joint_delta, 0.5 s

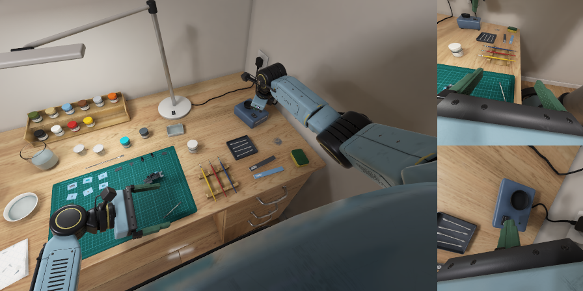R joints 40 30 -26 56 -150 67 -38, 596 -418 107, 36 -11 -92, 61 -72 33, 0. L joints 0 8 -10 91 73 -81 91, 349 42 101, 1 -91 -42, -100 2 -6, 110. Torso joints 365. Camera 89 -29 659, 56 -24 -80, -40 -92 0

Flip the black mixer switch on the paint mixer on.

R536499440443534462506500 L500500500501500500500500
